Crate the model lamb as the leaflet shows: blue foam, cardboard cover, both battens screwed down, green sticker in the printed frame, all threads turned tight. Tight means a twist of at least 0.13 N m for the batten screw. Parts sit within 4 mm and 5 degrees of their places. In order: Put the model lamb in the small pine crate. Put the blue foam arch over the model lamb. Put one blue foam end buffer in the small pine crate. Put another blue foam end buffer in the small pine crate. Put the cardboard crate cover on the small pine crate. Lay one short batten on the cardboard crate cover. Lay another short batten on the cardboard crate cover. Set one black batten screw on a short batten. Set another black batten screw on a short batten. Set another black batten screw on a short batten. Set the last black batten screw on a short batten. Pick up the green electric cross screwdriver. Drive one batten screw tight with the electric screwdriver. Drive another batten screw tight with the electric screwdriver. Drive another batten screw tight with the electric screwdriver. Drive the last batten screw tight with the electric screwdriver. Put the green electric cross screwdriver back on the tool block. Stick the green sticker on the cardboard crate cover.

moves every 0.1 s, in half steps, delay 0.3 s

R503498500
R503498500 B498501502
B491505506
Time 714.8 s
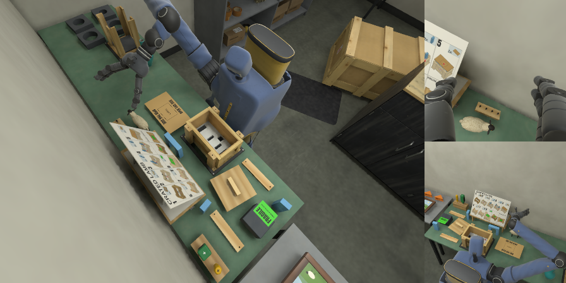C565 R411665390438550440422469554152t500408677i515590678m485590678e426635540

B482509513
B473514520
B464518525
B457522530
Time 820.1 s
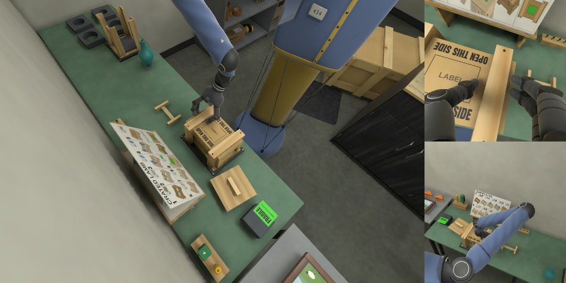C565 R502712390462587470424489564060t500456677i515538678m485539678e460570461

R404472492486540483500t500506500i500495500m500495500e480516623
R380498491477550483500m500499500e481536625
R375512493472552489500t500504498i500495499m500496499e487542610
R377518494466550495500t500501500i500499500m500499500e491550600
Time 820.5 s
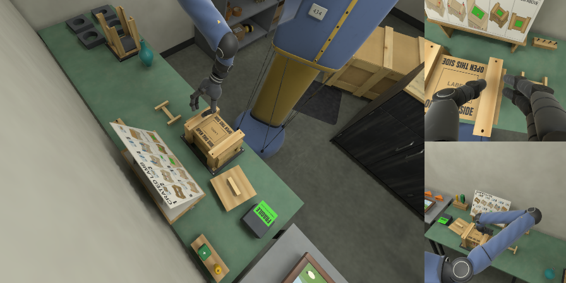C565 R496698390463588471429494570029t500472677i515524678m485525678e456570477

R380518494462550499500t500504499i500498499m500497499e495550593
R380516494462548499500t500500501i500501500m500500501e496548578
R380518494466548495500e501538562
R375516493476550482500e500524534
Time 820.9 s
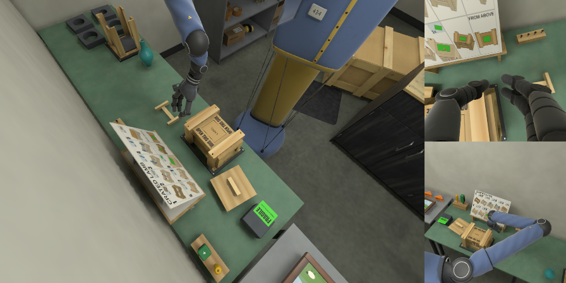C565 R473700388462587469456512589022t500476676i515521678m485522678e453578500

R374516491488550469500e500506500
R380514488500548458500m500500499
R387512490509546453500
R400514491514544455500
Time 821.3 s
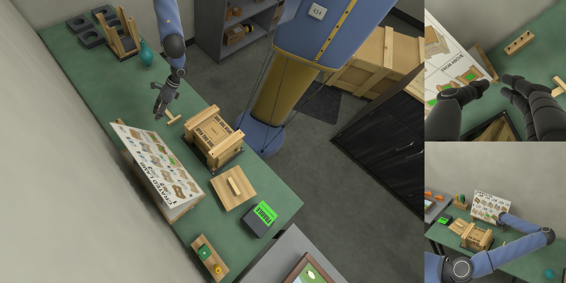C565 R442704386455582466496537593022t500477677i515521678m485522679e452585510

R414516491515540462500
R422522494515536465500
R428534494514534472500
R429548495513532479500
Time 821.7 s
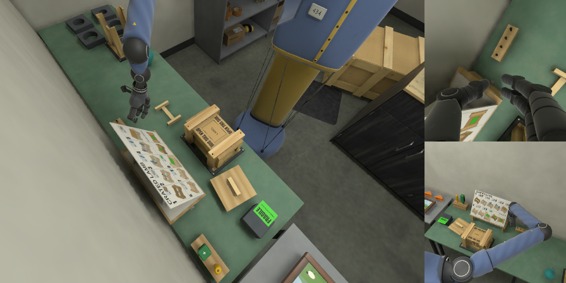C565 R417709384475595482539526588022t500477677i515521678m485522678e452584499

R441562495510528484500e519554378
R455574498506524491500
R470580499504516499500
R483580503503510503500
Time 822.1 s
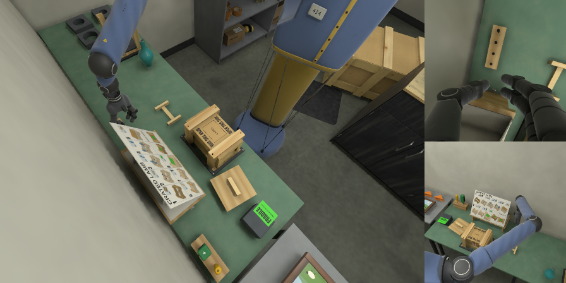C565 R401717383496600496564506577022t500477677i515521678m485522678e454589476

R493566501500504503500
R499550501
R503530503
R504512501
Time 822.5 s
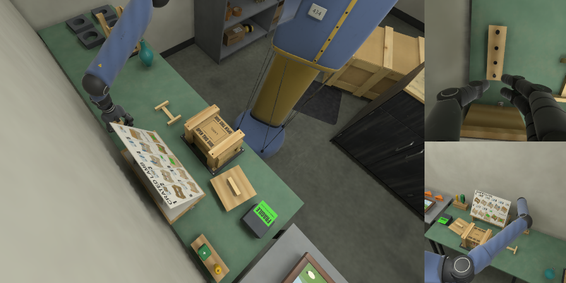C565 R393735382501600500574499567022t500477677i515521678m485522678e458602460

hold
hold
hold
hold
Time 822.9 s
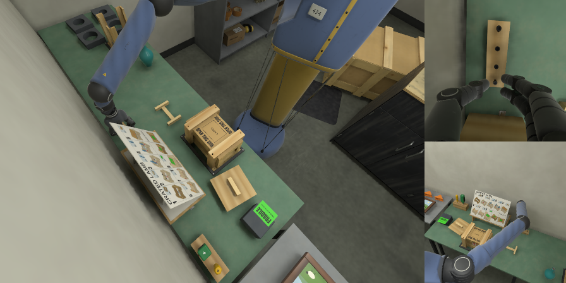C565 R393743382501600500574500567022t500477677i515521678m485522678e459607457

R504510504501502501500
R503522506
R503526506
R501520504
R503510503
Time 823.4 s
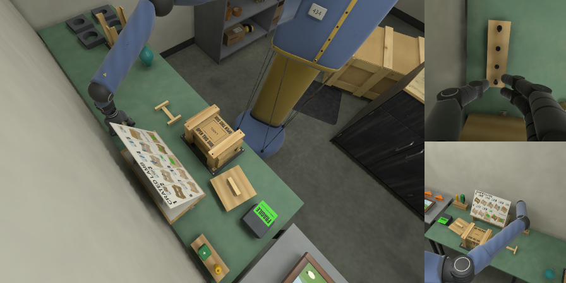C565 R393744382500600500574500567022t500477677i515521678m485522678e459608457

hold
hold
hold
hold
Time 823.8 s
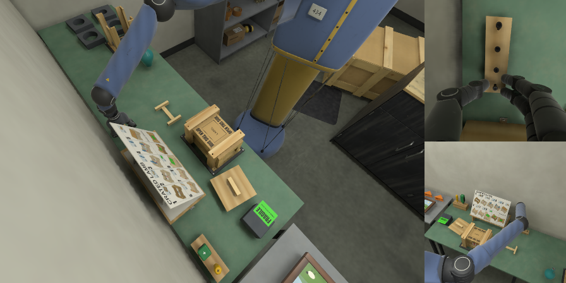C565 R393749382500600501575500567022t500477677i515521678m485522678e460611456

Rt500509500i500502501m500492501
hold
Ri500501500m500492500
hold
hold
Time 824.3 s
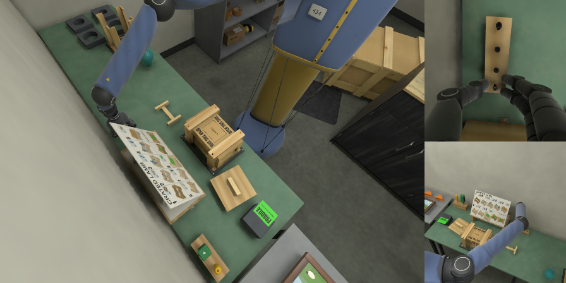C565 R392749382500600500575500567020t500478677i515521678m485521678e460611456

hold
hold
Rt500501499m500498499
Rt500502499m500497499
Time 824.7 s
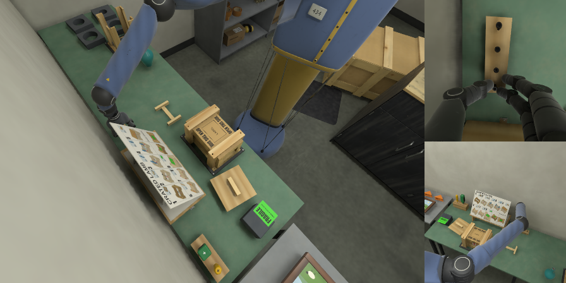C565 R393749382500600500575500567010t500485677i515522678m485514678e460611456

Rm500496499
Rt500502499
hold
hold
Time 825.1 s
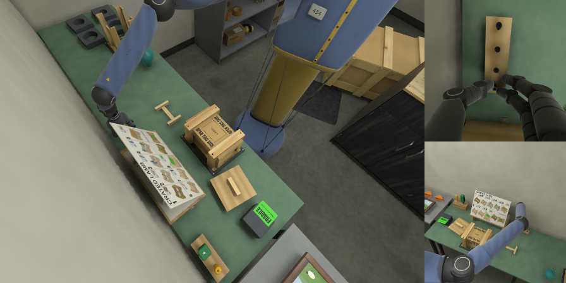C565 R392749382500600500575500567009t500486677i515522678m485513678e460611456

hold
Rt500501500
hold
R506494503
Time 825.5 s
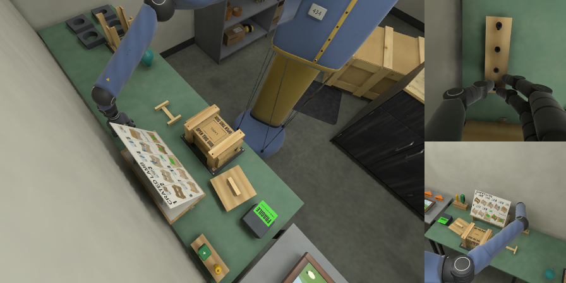C565 R393749382500600500575500567008t500486676i515522678m485512678e460611456

hold
hold
hold
R503478503
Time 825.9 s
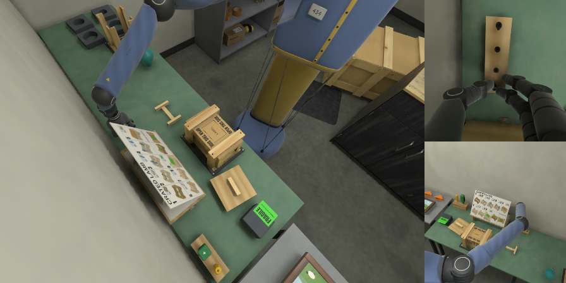C565 R393749383500600500575500567009t500486677i515522678m485512678e460611456

R503460503
R501452501
R504460501
R506474500
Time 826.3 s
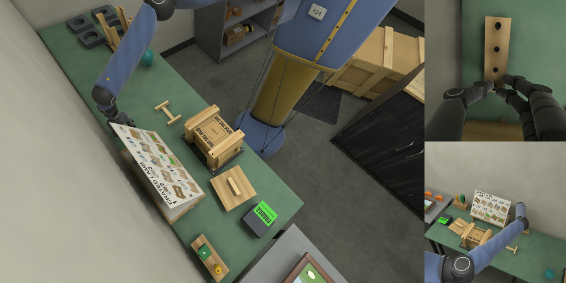C565 R393748383500600500575500567009t500486677i515522678m485512678e460610457

hold
hold
hold
R503474503
